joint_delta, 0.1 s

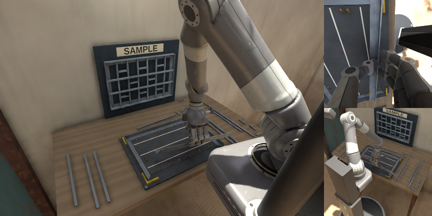R joints -58 39 -53 134 35 50 131, 384 63 102, -17 -1 -98, -98 -4 17, 0, tips 0 -11 175, 30 9 178, 0 9 178, -30 9 177. Torso joints 808. Base. Camera -156 441 680, 79 -30 -53, -33 -94 3

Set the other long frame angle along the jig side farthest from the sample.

R495501497499496501504500t500524487i500487494m500487494r500490496 B477499552
